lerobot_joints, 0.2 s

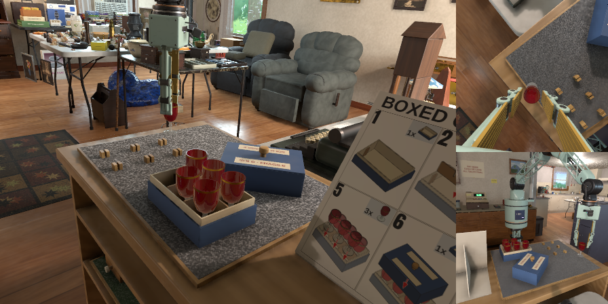R joints -6 62 68 0 50 52, 1009 96 902, 0 0 -100, -72 -69 0, 56. Torso joints 219. Base. Camera 514 -716 1169, 62 68 -40, 76 -65 7
{"j1.pos": -5.6, "j2.pos": 62.3, "j3.pos": 67.9, "j4.pos": 0.1, "j5.pos": 49.9, "j6.pos": 51.9, "grip.pos": 32, "t1.pos": 219.5, "forward.pos": 0.0, "left.pos": 0.0, "turn_left.pos": 0.0}

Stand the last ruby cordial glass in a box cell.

{"j1.pos": -5.6, "j2.pos": 62.3, "j3.pos": 67.9, "j4.pos": 0.1, "j5.pos": 49.9, "j6.pos": 51.9, "grip.pos": 22, "t1.pos": 219.5, "forward.pos": 0.1, "left.pos": -0.1, "turn_left.pos": 0.0}
